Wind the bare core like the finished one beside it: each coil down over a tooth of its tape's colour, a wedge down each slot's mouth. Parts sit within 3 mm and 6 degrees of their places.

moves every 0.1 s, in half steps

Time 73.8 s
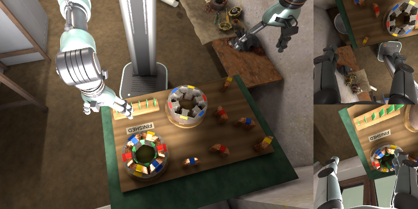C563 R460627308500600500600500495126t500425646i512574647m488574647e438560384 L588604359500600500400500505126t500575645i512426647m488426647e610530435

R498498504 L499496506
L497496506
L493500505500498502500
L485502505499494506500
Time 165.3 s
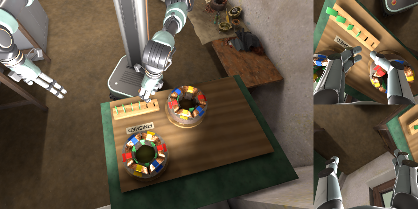C563 R392634337500600500594500466126t500425646i512574647m488574647e394566417 L492651338488599500563508577019t500519645i512483646m488483647e521597414

L442528498498478502500
L460536502500480502500
L478534502500488500500
L490528501498494500500
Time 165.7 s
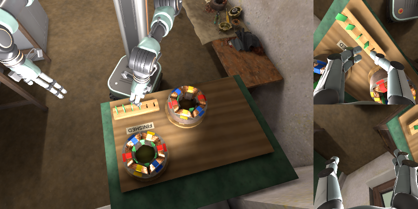C563 R393634337500600500594500466126t500425646i512574647m488574647e394566417 L482658337488599498552508585019t500519645i512483646m488483647e511600415

L496518502
L498510504
hold
hold
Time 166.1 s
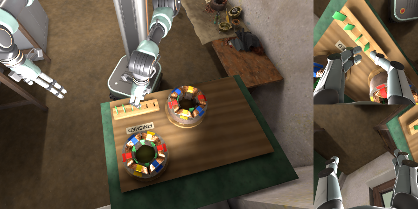C563 R393634337500600500594500466126t500425646i512574647m488574647e394566417 L482661337488599497551509586019t500519645i512483646m488483647e510600416

L500496502
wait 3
L500504502500498502500t500495500i500504500m500505500
L502510502499496506500
L504518502t500495500i500505500m500505500
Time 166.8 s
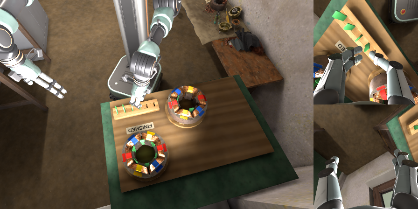C563 R393634337500600500594500466126t500425646i512574647m488574647e394566417 L482662337486599497550510586013t500515645i512485646m488486647e511600416

L502522504498498504500t500495500i500505500m500505500
L500520504t500495500i500505500m500505500
L500514502t500495500i500505500m500505500
L498506502t500495500i500505500m500505500
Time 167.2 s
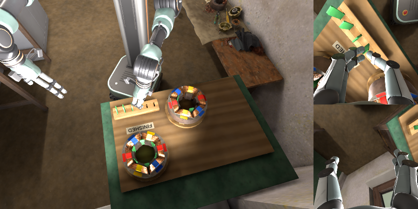C563 R393634337500600500594500466126t500425646i512574647m488574647e394566417 L482667337484599496549511587002t500510645i512490647m488491647e511600416

L498502502t500495500i500505500m500505500
Lt500498499i500501499m500502499
Lt500495497i500504498m500503498
Lt500492495i500507496m500506496
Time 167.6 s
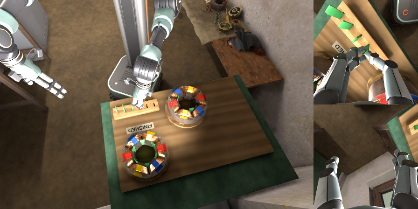C563 R393634337500600500594500466126t500425646i512574647m488574647e394566417 L482667337484599496549511586000t500506645i512492647m488495646e511600416

Lt500492496i500508497m500506497
L500496502i500508497
L500490502
L500480502
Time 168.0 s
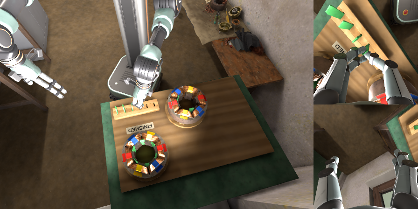C563 R393634337500600500594500466126t500425646i512574647m488574647e394566417 L482667337484599496549511586000t500505644i512493646m488497645e511600416

L500458504
L502436502500498500500
L506418501500492498500
L512414501500486498500
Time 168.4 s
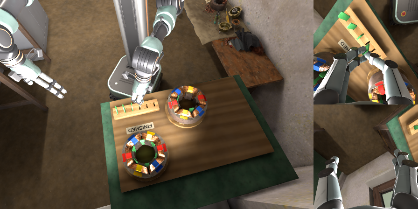C563 R393634337500600500594500466126t500425646i512574647m488574647e394566417 L483655337485599495547511588000t500505644i512493646m488497645e514600416

L524420500500482498500
L536436498502482500500
L551448495502482500500
L565458493500480498500
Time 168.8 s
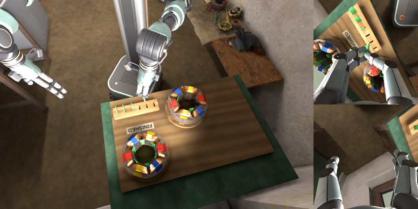C563 R393634337500600500594500466126t500425646i512574647m488574647e394566417 L490641336486599494535511593000t500505644i512493646m488497645e524596414

L577474492500478498500
L587486491502478500500
L597494492502476500500
L602498490500474498500i500508496
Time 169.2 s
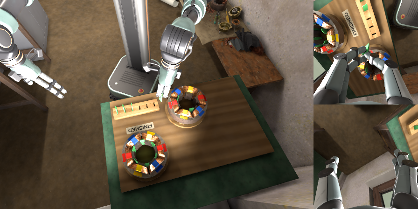C563 R393634337500600500594500466126t500425646i512574647m488574647e394566417 L509637333488599493519509598000t500505644i512493646m488497645e540588413

L600502490500476498500
L594506490500476498500
L561520496500484498500
L532534499500490498500
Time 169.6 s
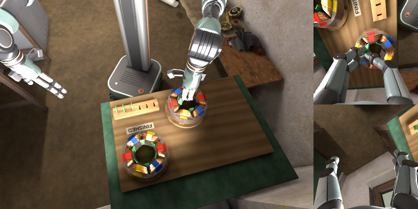C563 R393634337500600500594500466126t500425646i512574647m488574647e394566417 L528640331491599491503509600000t500505644i512493646m488497645e550581414

L510536501
L500528502
L496516504500500500500
L500506502
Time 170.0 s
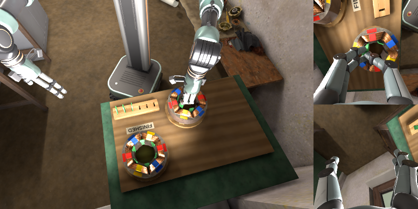C563 R392634337500600500594500466126t500425646i512574647m488574647e394566417 L529646331491599492501508600000t500505644i512493646m488497645e548583414

L500500502
hold
hold
hold
L500498502
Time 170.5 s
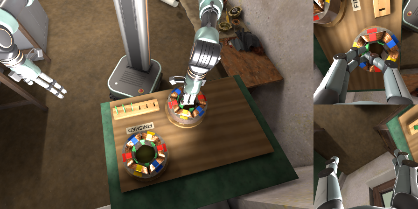C563 R393634337500600500594500466126t500425646i512574647m488574647e394566417 L529647330491599492501508600000t500505644i512493646m488497645e547583414

L500498500
L500500500
L500504502
L500508504
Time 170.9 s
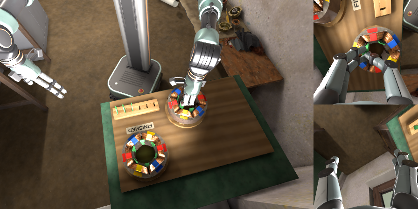C563 R393634337500600500594500466126t500425646i512574647m488574647e394566417 L529648330491599492501508600000t500505644i512493646m488497645e547583414

L498508504
hold
hold
hold
hold
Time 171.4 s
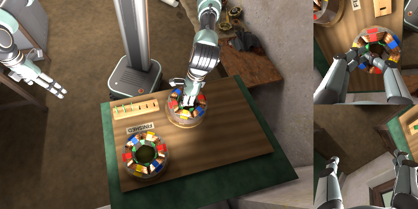C563 R393634337500600500594500466126t500425646i512574647m488574647e394566417 L529649330491599492501508600000t500505644i512493646m488497645e546584414

L500510504498502500500
L500524504498502498500
L498534504
L498536504
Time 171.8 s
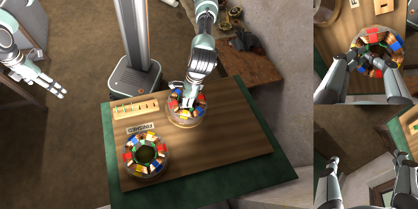C563 R393634337500600500594500466126t500425646i512574647m488574647e394566417 L529655330492599491502509600000t500505644i512493646m488497645e544586414

L500530504
L498522504
L498514502
L500508502
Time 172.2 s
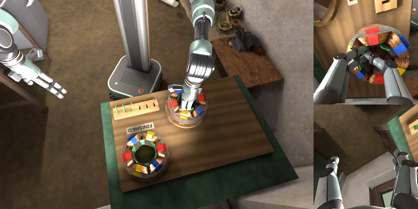C563 R393634337500600500594500466126t500425646i512574647m488574647e394566417 L529660330492599491502509600000t500505644i512493646m488497645e541588414

hold
hold
hold
L498494502t500497499i500505498m500502499
L498490502t500501500i500501500m500501500
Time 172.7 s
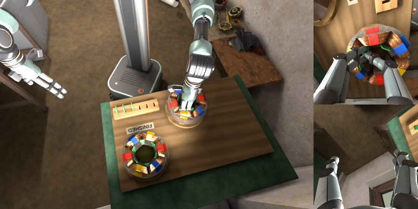C563 R393634337500600500594500466126t500425646i512574647m488574647e394566417 L529660330492599491502509600000t500506644i512493646m488497645e541588414

L498480502t500501500i500499500m500498500
L496468504500502500500t500502500i500497500m500497500
L479458504500508500500t500503500i500496500m500496500
L459456506500514500500t500509500i500491500m500490501
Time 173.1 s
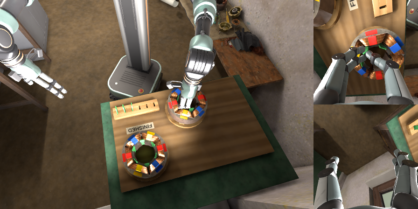C563 R393634337500600500594500466126t500425646i512574647m488574647e394566417 L527653331492599491506509599000t500509645i512490646m488495645e543587414

L431464507500518500500t500511500m500489501
L407476508500522500500t500508500
L395486507500526500500t500504501
L387492508500528502500m500497501
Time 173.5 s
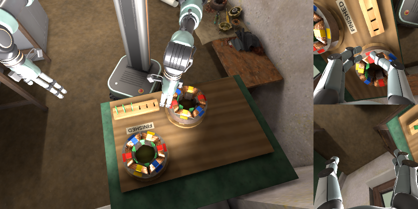C563 R392634337500600500594500466126t500425646i512574647m488574647e394566417 L507649332490599493523509597018t500519645i512483646m488484646e534592414

L384496510500528502500
L388498511500526500500
L396506509500524500500
L403514508500524500500
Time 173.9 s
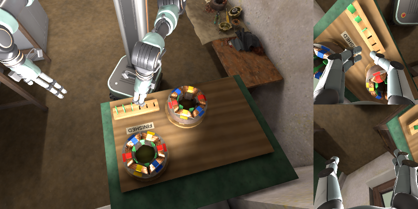C563 R393634337500600500594500466126t500425646i512574647m488574647e394566417 L484650334488599495541509591019t500519646i512483646m488483647e515598413

L423526506500520500500
L443536506500516500500
L469538505500512500500
L487532505
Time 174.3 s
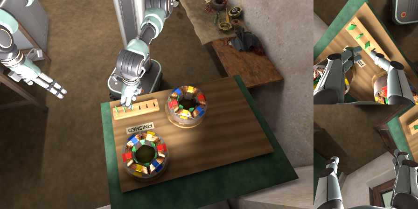C563 R392634337500600500594500466126t500425646i512574647m488574647e394566417 L473658335488599497551509586019t500519646i512483646m488483647e503600413

L498522504500502500500
L500512502
hold
hold
hold
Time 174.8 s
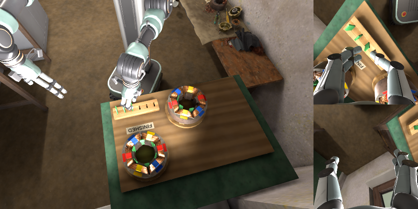C563 R393634337500600500594500466126t500425646i512574647m488574647e394566417 L473661335488599497551508586019t500519646i512483646m488483647e502600413

L500502504500498500500t500494500i500504500m500505500
L500510504500494500500
L499518506t500494500i500504500m500505500
L499522506500496500500t500494500i500504500m500505500
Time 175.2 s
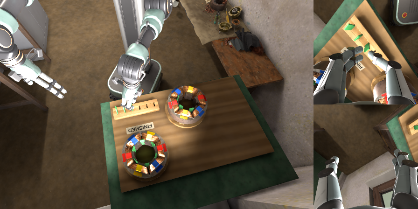C563 R393634337500600500594500466126t500425646i512574647m488574647e394566417 L473663335488599497548508587010t500513646i512486646m488487647e502600413

L500520504t500494500i500504500m500505500
L500514502t500494500i500504500m500505500
L500506502t500495500i500505500m500506500
Li500505500
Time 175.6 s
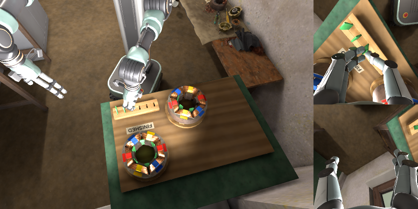C563 R393634337500600500594500466126t500425646i512574647m488574647e394566417 L473667335488599497548508588000t500507646i512490647m488493647e502600413

L500498502t500499500i500501500m500501500
Lt500495497i500502498m500502498
Lt500491495i500505497m500505497
Lt500489494i500508496m500507496
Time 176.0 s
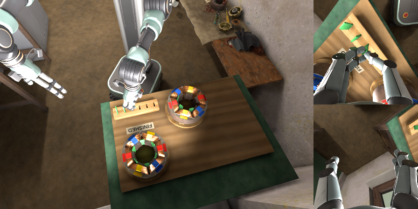C563 R393634337500600500594500466126t500425646i512574647m488574647e394566417 L473667335488599497548508588000t500504645i512491646m488495646e502600413

Lt500491496
hold
L498494504i500508497
L498488504
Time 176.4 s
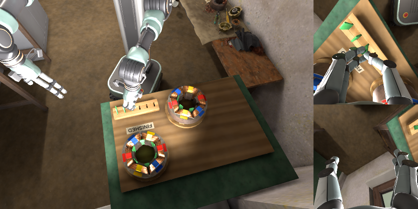C563 R393634337500600500594500466126t500425646i512574647m488574647e394566417 L473667335488599497548508588000t500503645i512491646m488496645e502600413

L500470502
L500444502
L504426502500512500500
L512414505500532500500
